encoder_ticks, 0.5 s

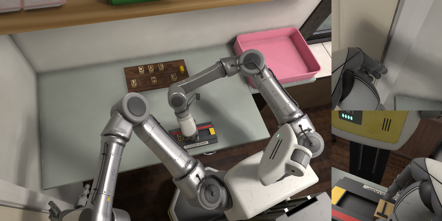R joints 107 17 -99 87 -31 82 90, 349 95 48, -8 -32 -94, -98 20 1, 19, tips 15 26 134, 17 73 136, 7 48 68, -11 46 60. L joints 109 42 79 125 -66 -97 -29, 268 654 236, 74 4 -67, 13 -99 8, 104, tips 9 10 133, 25 -112 135, 6 -113 135, -11 -113 131. Torso joints 603. Base. Camera 69 463 1137, 37 -24 -90, -41 -91 7
3264,2241,918,3041,1693,2983,3076,19,15,26,134,17,73,136,7,48,68,-11,46,60,3292,2521,2951,3474,1292,941,1719,104,9,10,133,25,-112,135,6,-113,135,-11,-113,131,603,0,0,2048

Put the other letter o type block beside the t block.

3286,2253,936,3042,1711,3004,3085,28,14,20,134,17,81,136,7,47,79,-11,43,70,3292,2521,2951,3474,1292,941,1719,104,9,10,133,25,-112,135,6,-113,135,-11,-113,131,603,0,0,2048
